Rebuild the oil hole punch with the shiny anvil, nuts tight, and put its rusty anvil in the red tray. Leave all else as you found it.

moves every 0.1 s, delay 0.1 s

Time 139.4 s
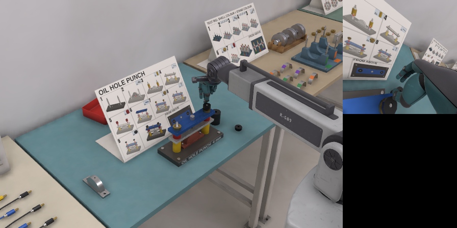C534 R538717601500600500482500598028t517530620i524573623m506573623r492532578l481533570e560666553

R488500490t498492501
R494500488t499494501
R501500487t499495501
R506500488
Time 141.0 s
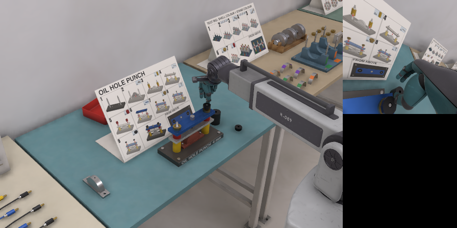C534 R539717601500600500482500598032t509526621i524573623m506573623r492532578l481533570e562666553

R488501489t508496501
R493501487t506494501
R500501487t503494501
R506500488t500495501
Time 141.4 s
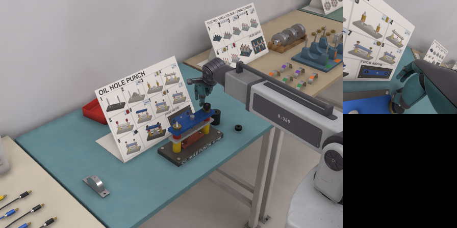C534 R535717596500600500482500598035t519523621i524573623m506573623r492532578l481533570e558666548

R511500491t499496501
R515500496t497497501
R516500502t494497501
R517500507t490499500
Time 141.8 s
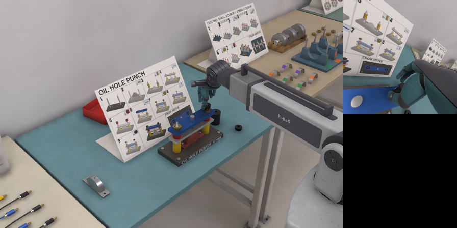C534 R539717593499600500482500598039t525519623i524573623m506573623r492532578l481533570e561666546

R514501512
R509501516t488511498
R500500518t491516498
R493500516t497516498
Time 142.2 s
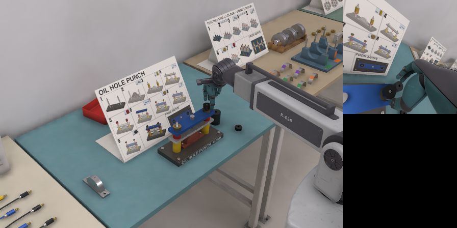C534 R544717598500600500482500598042t509516622i524573623m506573623r492532578l481533570e565666550

R487500511t502513498
R484500506t504506499
R484500500t505501500
R485500495t504496501
